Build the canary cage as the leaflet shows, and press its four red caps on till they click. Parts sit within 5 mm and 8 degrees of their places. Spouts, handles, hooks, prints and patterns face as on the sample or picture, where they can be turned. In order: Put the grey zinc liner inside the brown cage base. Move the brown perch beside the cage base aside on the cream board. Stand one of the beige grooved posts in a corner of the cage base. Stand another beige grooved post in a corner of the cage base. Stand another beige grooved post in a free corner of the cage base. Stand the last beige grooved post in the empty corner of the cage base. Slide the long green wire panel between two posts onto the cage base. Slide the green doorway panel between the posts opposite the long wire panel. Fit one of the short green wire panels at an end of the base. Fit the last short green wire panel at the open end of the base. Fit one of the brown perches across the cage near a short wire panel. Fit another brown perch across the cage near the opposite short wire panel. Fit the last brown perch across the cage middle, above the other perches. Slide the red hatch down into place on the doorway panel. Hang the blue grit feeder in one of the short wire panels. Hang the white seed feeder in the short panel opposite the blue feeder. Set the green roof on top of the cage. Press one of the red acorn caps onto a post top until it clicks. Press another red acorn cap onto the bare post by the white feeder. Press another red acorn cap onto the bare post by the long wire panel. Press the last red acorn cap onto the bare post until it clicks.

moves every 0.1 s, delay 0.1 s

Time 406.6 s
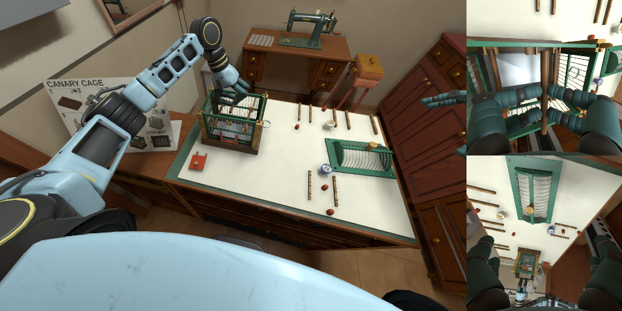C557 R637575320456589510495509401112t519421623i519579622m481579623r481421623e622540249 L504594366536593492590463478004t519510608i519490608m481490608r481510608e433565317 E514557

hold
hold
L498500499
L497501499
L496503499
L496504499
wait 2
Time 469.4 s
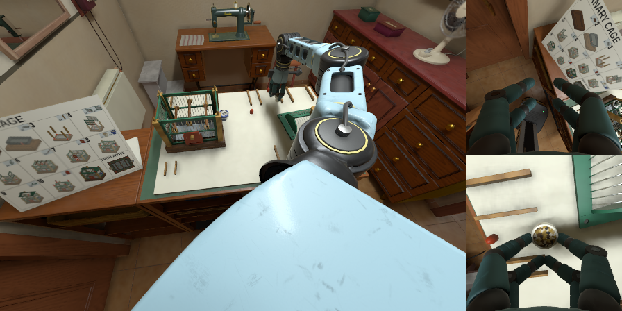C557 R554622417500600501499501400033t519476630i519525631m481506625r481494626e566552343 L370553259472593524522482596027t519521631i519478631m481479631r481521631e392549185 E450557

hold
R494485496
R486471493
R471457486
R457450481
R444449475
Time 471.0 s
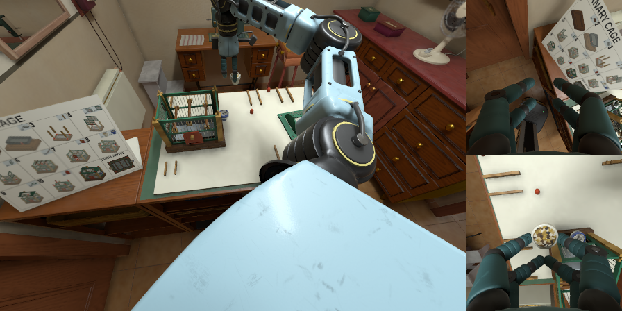C557 R496583394503600501504501400033t519476630i519525631m481506625r481494626e554542347 L370553259472593524522482596027t519521631i519478631m481479631r481521631e392549186 E450557

R421478464500496500500
R421481464500496500500
R421484464500496499500
R420489463500496499500
R420494463
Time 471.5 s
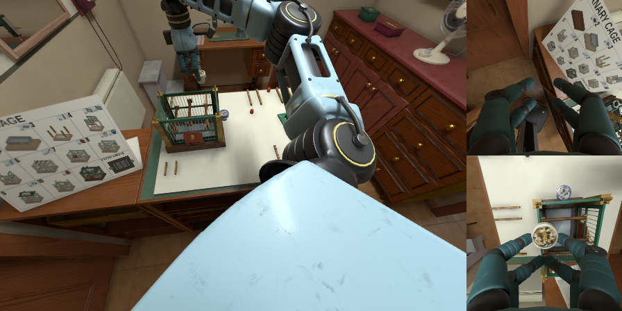C557 R464574381504600502509501400033t519476630i519525631m481506625r481494626e530535348 L370553259472593524522482596027t519521631i519478631m481479631r481521631e392549185 E450557

R421502462501497500500
R423511463501497500500
R430527464
R439542468
R458556475
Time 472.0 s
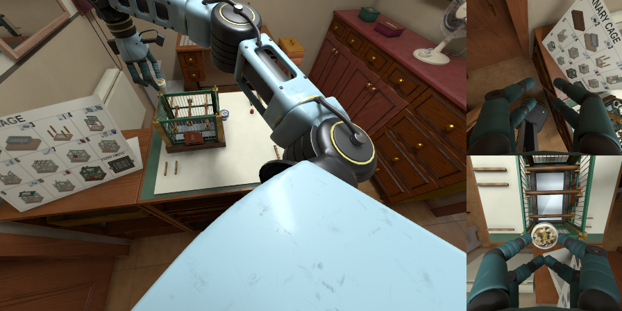C557 R433576367506600502513501401033t519476630i519525631m481506625r481494626e500535337 L370553258472593524522482596027t519521631i519478631m481479631r481521631e392549186 E450557

R477562483
R493555491
R502542497
R505527500
R505517500
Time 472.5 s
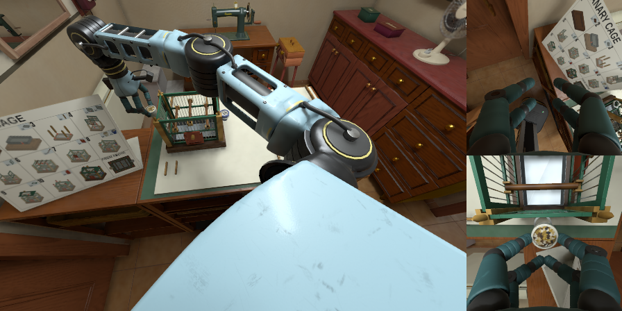C557 R422597360506600502513502401032t519476630i519525631m481506625r481494626e492544333 L371553258472593524522482596027t519521631i519478631m481479631r481521631e392549185 E450557

R504510500
hold
R503502499
hold
hold
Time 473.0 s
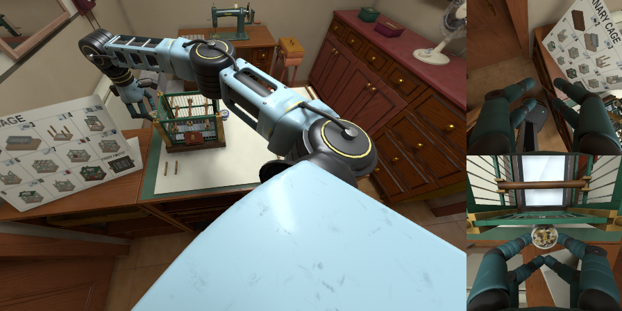C557 R423602361505600502513502401032t519476630i519525631m481506625r481494626e493546334 L370553258472593524522482596027t519521631i519478631m481479631r481521631e392549185 E450557

hold
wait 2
R503500500
R504500500
hold
R503500500
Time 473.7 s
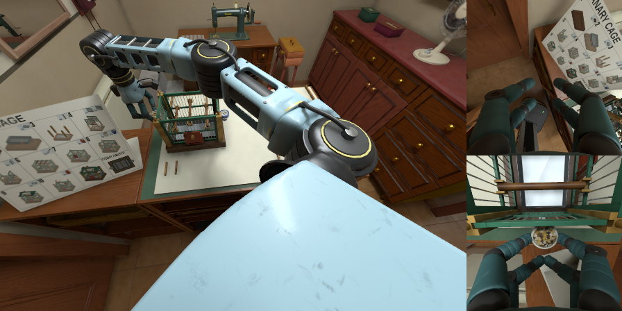C557 R423602361505600502513502401032t519476630i519525631m481506625r481494626e494546334 L371553258472593524522482596027t519521631i519478631m481479631r481521631e392549185 E450557

hold
hold
R502500501498500502500
R502500503496500505500
hold
R502500502
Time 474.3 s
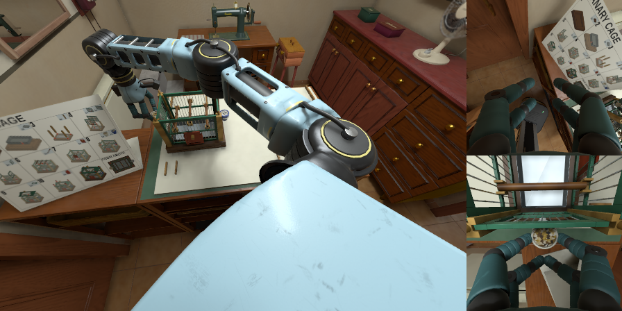C557 R424602361503600501513500401032t519477630i519525631m481506625r481494626e495546335 L371553258472593524522482596027t519521631i519478631m481479631r481521631e392549186 E450557

hold
hold
hold
hold
R501500500499500500500
hold
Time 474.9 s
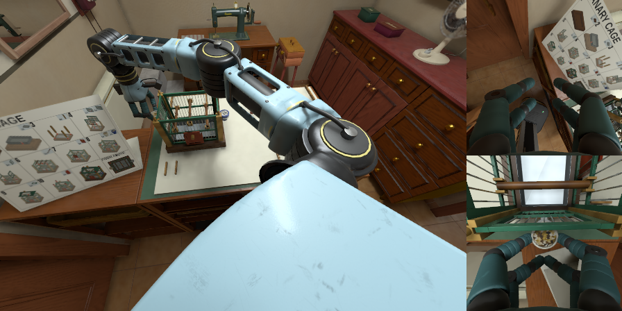C557 R424602362501600499513499401032t519476630i519525631m481506625r481494626e496547336 L370553258472593524522482596027t519521631i519478631m481479631r481521631e392549186 E450557

hold
R501501499
R501502499
R502504499
R502506499
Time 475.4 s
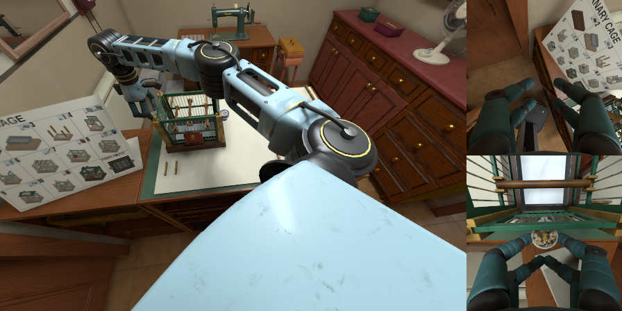C557 R423603362501600498513498401032t519476630i519525631m481506625r481494626e495547335 L371553258472593524522482596027t519521631i519478631m481479631r481521631e392549185 E450557

R502505499
hold
hold
R502500499
hold
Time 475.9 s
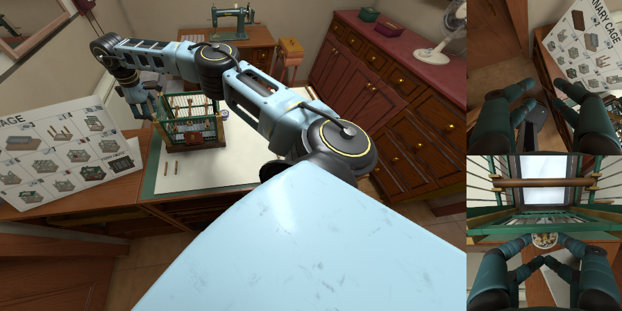C557 R423605362501600498513498401032t519476630i519525631m481506625r481494626e495548335 L371553258472593524522482596027t519521631i519478631m481479631r481521631e392549185 E450557

hold
R502505499
R502511499
R502513499
R502511500
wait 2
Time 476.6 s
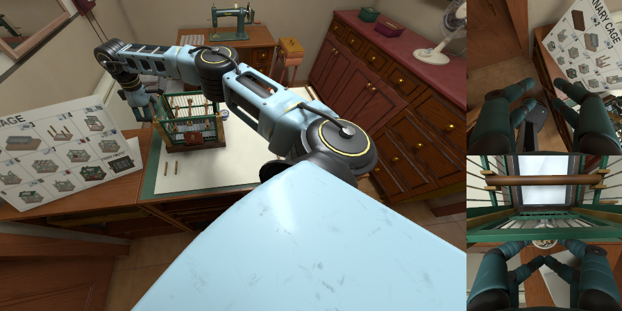C557 R423608362501600498513498401032t519476630i519525631m481506625r481494626e495550335 L370553258472593524522482596027t519521631i519478631m481479631r481521631e392549185 E450557

hold
R502501499
R502502499
hold
hold
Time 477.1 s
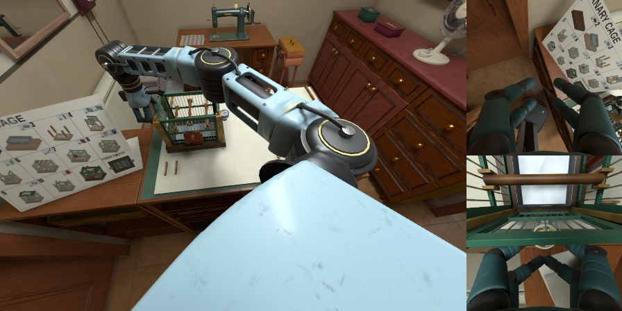C557 R423609362501600498513498401032t519477630i519525631m481506625r481494626e495550336 L370553258472593524522482596027t519521631i519478631m481479631r481521631e392549186 E450557

R502501499t500508498i500487496m500498499r500502499
R502499499t500501500i500501500m500499500r500499500
R502494500t500498500i500502500m500502500r500498500
R502486500t500496500i500504500m500504500r500496500
R501474500t500489500i500509500m500518503r500483503
R502465499t500487500i500511500m500522504r500478504
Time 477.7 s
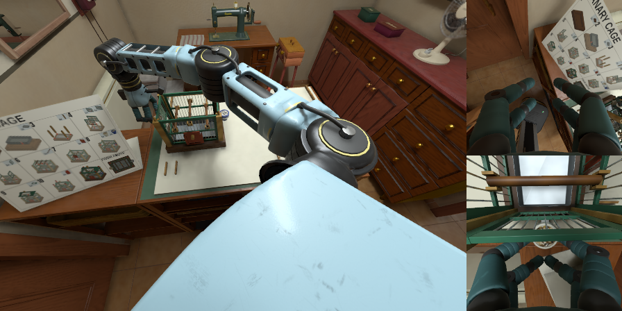C557 R423607362501600498513498401039t519473630i519529631m481509626r481491626e495549335 L370553258472593524522482596027t519521631i519478631m481479631r481521631e392549185 E450557

R502470499t500493500i500505500m500521504r500479504
Rm500514503r500486503
R502492499m500509502r500492502
Rm500505501
Ri500499500r500497500
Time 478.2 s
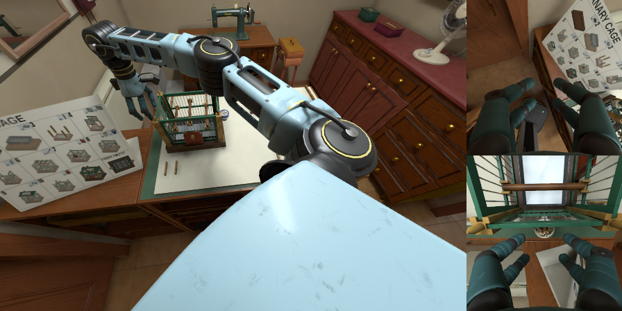C557 R423598362501600498513498401055t519464631i519536631m481533631r481467631e495545335 L370553258472593524522482596027t519521631i519478631m481479631r481521631e392549186 E450557

hold
R502496499t500506501i500494500m500495500r500505500
R503481500t500510501i500495500r500505500
R506463503t500505500i500495500r500505500
R515444508t500505500i500495500m500495500r500505500
R526434515i500495500m500496500r500505500
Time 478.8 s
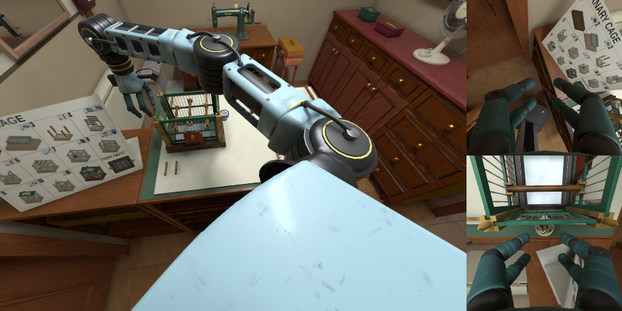C557 R424594363501600498513498401043t519472631i519531631m481530631r481470631e495543335 L371553258472593524522482596027t519521631i519478631m481479631r481521631e392549185 E450557

R542434522499503500500t500502500i500498500m500498500r500502500
R556442528499506500500t500507499i500490498m500490498r500510498
R569457531500514500500t500501500i500498500m500498500r500501500
R578470532500521499500e563489525
R583483531500527499500e571495522
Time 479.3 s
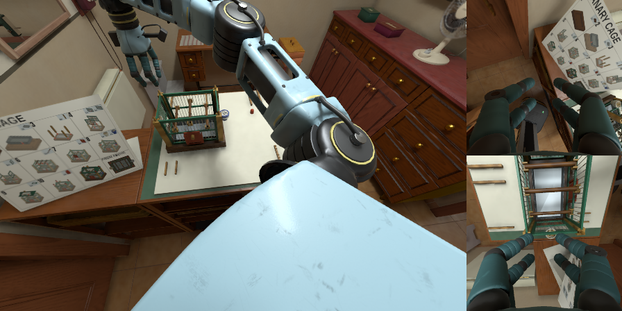C557 R439570371500600498508498400030t519477631i519523630m481523630r481477630e507533341 L370553258472593524522482596027t519521631i519478631m481479631r481521631e392549186 E450557

R587492528500530499500m500502500
R588500525500532499500
R589505522500533499500m500501500
R589510519500533499500
R590513517500532499500
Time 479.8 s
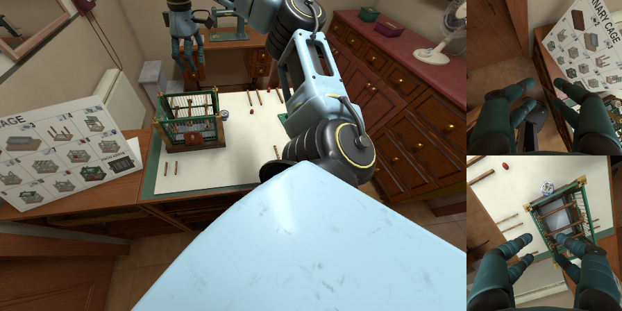C557 R472567383499600499469498405034t519475631i519525631m481525631r481475631e537534348 L370553258472593524522482596027t519521631i519478631m481479631r481521631e392549185 E450557

R590516514500532499500
R589518512500531499500
R589521510500530499500
R588523509501529499500
R588524507501528499500
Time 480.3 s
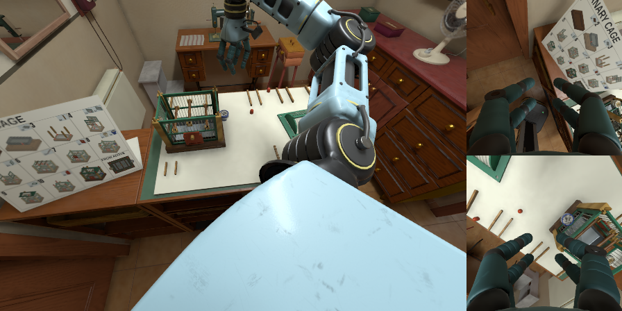C557 R506573389499600499432499427034t519475631i519525631m481525631r481475631e564542343 L370553259472593524522482596027t519521631i519478631m481479631r481521631e392549185 E450557

R588526505501527499500
R588527503500526500500e542525467
R587529502500524500500e538525466
R586530500500522500500
R585532499501520499500
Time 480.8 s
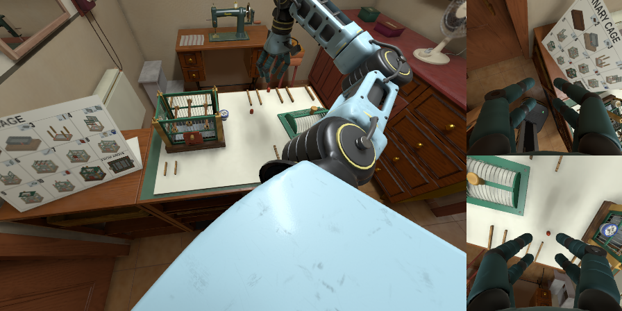C557 R541583392498600501410499456034t519475631i519525631m481525631r481475631e583552331 L370553259472593524522482596027t519521631i519478631m481479631r481521631e392549186 E450557

R584535497501516499500
R583537496501511499500e522514469
R578539494500506499500e517514473
R571541494
R554538495
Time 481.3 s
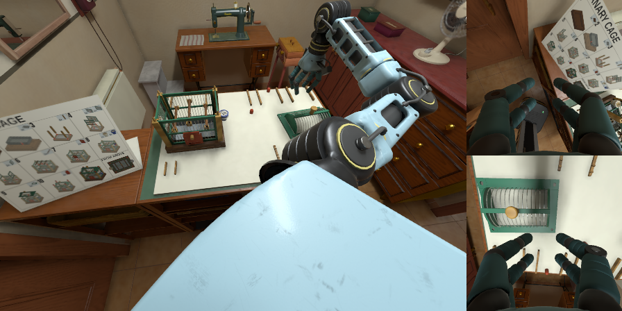C557 R576598391498600501403498475034t519475631i519525631m481525631r481475631e594560317 L370553259472593524522482596027t519521631i519478631m481479631r481521631e391549186 E450557

R537532496
R522523497
R513515497
R507509497
hold
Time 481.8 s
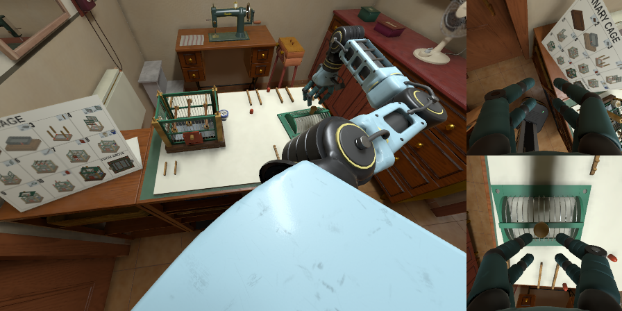C557 R588609390499600501403499475034t519475631i519525631m481525631r481475631e595561314 L370553259472593524522482596027t519521631i519478631m481479631r481521631e391549186 E450557

R502502499
hold
hold
hold
hold
hold
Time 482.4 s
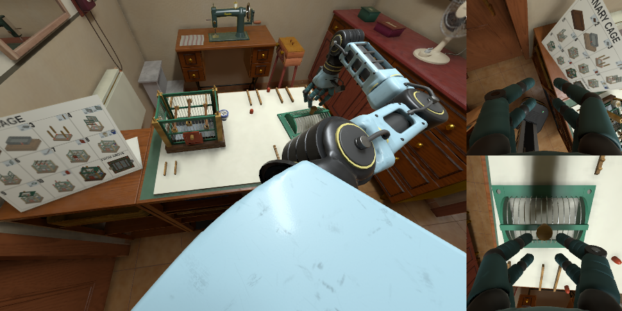C557 R589610390499600501403499475034t519475631i519525631m481525631r481475631e595561313 L370553259472593524522482596027t519521631i519478631m481479631r481521631e391549186 E450557

R499499498
R498499498
hold
R499499498
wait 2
R501506498500501500500
R502513497501501499500
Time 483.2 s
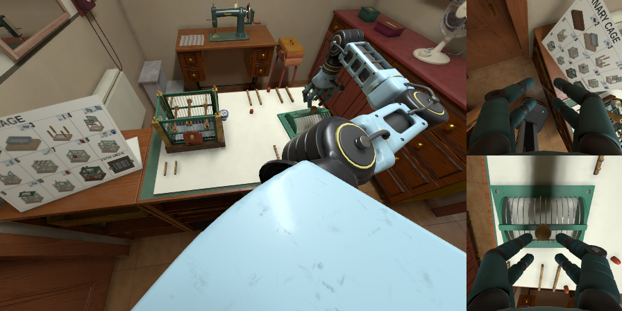C557 R589610390499600501403499475034t519475631i519525631m481525631r481475631e595561313 L370553259472593524522482596027t519521631i519478631m481479631r481521631e391549186 E450557

R502519497e500507498
R502519498t500505500i500495500m500495500r500505500
R501515498
R500509499500500500500t500505500i500495500m500495500r500505500
R500504499t500505500i500495500m500495500r500505500
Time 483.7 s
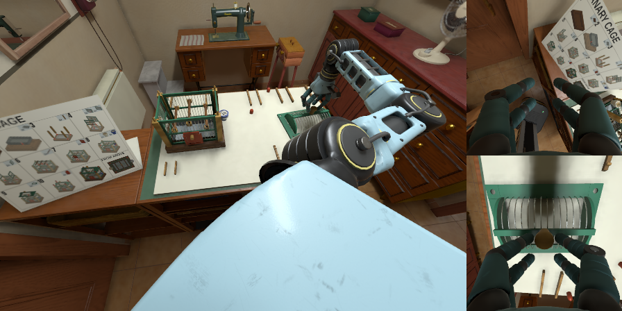C557 R589617390500600502403500476028t519478631i519522631m481522631r481478631e595563312 L370553259472593524522482596027t519521631i519478631m481479631r481521631e391549186 E450557

Rt500505500i500495500m500495500r500505500
Rt500505500i500495500m500495500r500505500
Rt500505500i500495500m500495500r500505500
Rt500503500i500495500m500495500r500505500
Rt499500500i500499500m500495500r500505500
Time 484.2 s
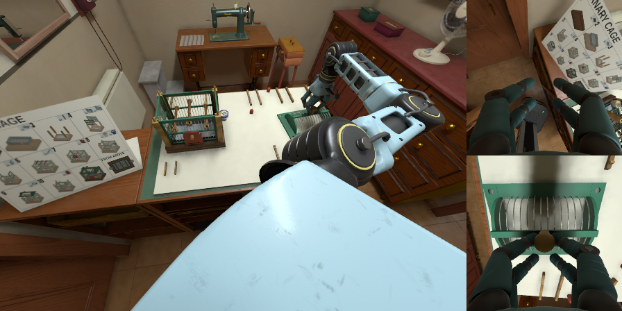C557 R589618390500600501403500476016t519485631i519517631m481516631r481484631e595563313 L370553259472593524522482596027t519521631i519478631m481479631r481521631e391549186 E450557

Rt500499499m500495500r500505500
Ri500500499m500495500r500505500
Rm500495500r500505500
Rm500495500r500505500
Rm500495500r500505500
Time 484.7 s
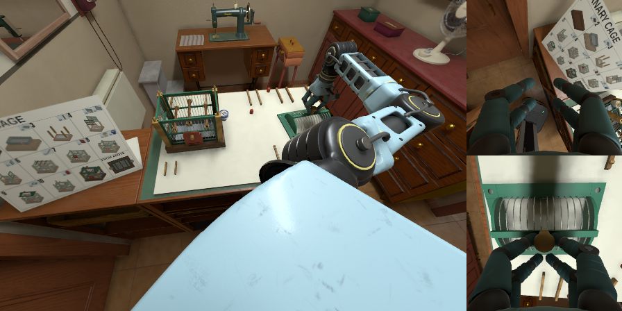C557 R589618390500600501403500476017t519484631i519517631m481509631r481491631e595563313 L370553259472593524522482596027t519521631i519478631m481479631r481521631e391549186 E450557

Rt500512496i500481492m500483491r500517491
Rt500524488i500464479m500468476r500533476
Rt500532480i500455465m500459461r500541461
R500494498t500530481i500456466m500460463
R500488498r500540463
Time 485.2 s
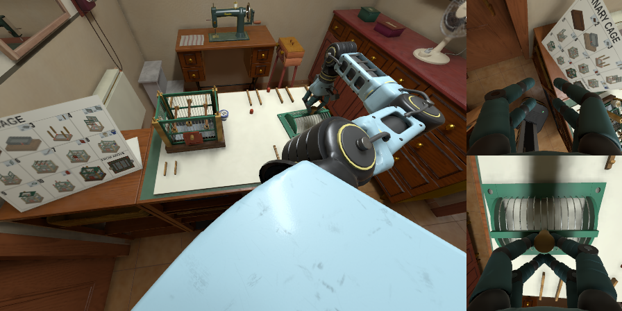C557 R589618390500600501403500476011t519487630i519514630m481504630r481495630e595563312 L370553259472593524522482596027t519521631i519478631m481479631r481521631e391549186 E450557

R500480498
R500475498
R499479498
R500486499
R500493499
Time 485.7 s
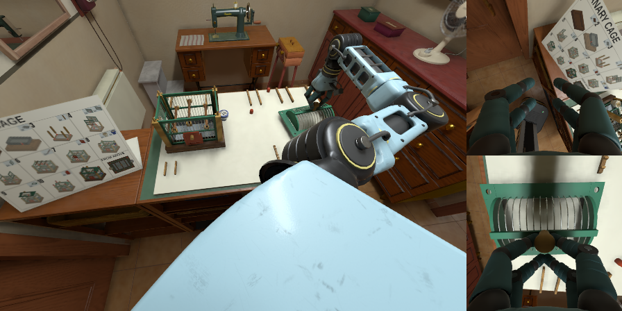C557 R589612390500600502403500476011t519487629i519514630m481504630r481495630e596562312 L370553259472593524522482596027t519521631i519478631m481479631r481521631e391549186 E450557

hold
hold
R492484500
R481468502501500501500e496498508
R463456504501500503500
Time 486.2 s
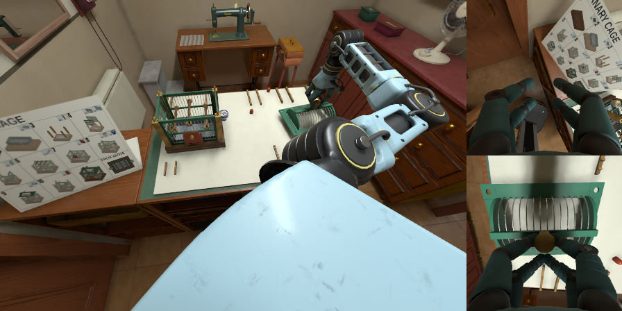C557 R589610390500600502403500476011t519487629i519514630m481504630r481495630e596561313 L370553259472593524522482596027t519521631i519478631m481479631r481521631e391549186 E450557

R448451506502500504500
R435452506501500504500
R429454506501500504500
R425457503501501504500
R423460501501501504500
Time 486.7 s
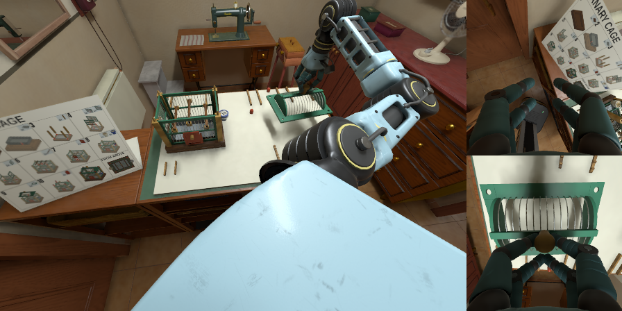C557 R569592393496600504403497476010t519487629i519514630m481504630r481495630e592558320 L370553259472593524522482596027t519521631i519478631m481479631r481521631e391549186 E450557

R422462498501501504500
R421464496500501504500
R420465493
R419467491500501503500
R419468487t499529483i500456465
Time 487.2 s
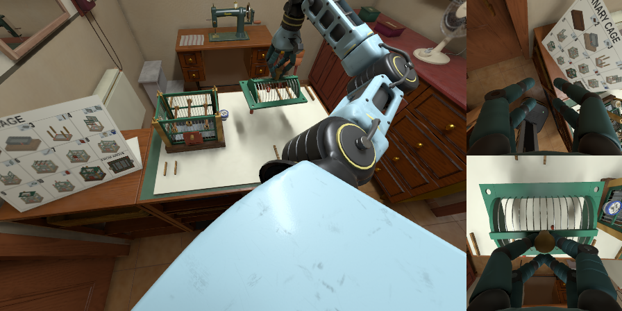C557 R538578393492600505403493478010t519487629i519514630m481504630r481495630e583551331 L370553259472593524522482596027t519521631i519478631m481479631r481521631e391549186 E450557

R419470485500501502500
R419472481500501501500e455476525
R419474479500502500500e451474523
R419476476500503499500e447472520
R419478474500503499500e445474516
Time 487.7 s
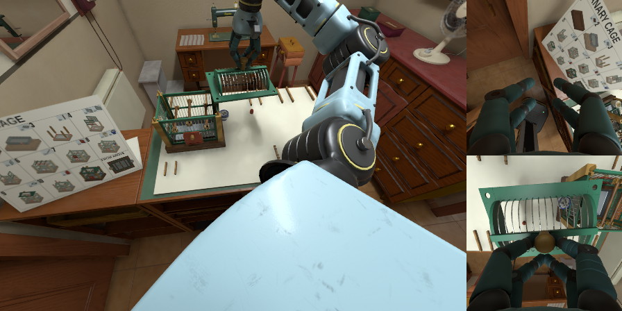C557 R506566388491599505403492479010t518487629i519514630m481504630r481495630e567543342 L370553259472593524522482596027t519521631i519478631m481479631r481521631e392549185 E450557

R419483471501503498500e440475513
R419488469501504498500e439477508
R424496467502504497500
R431504468502505497500
R448512475
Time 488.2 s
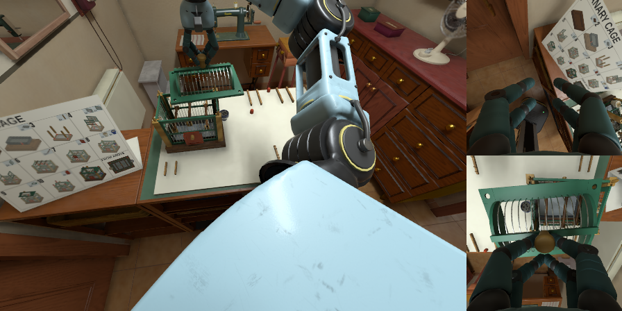C557 R475560378495600506401496484010t518487629i519514630m481504630r481495630e544533347 L370553259472593524522482596027t519521631i519478631m481479631r481521631e392549185 E450557

R466517483501503499500
R482516490
R492512494500501500500
R496507497500500500500
hold
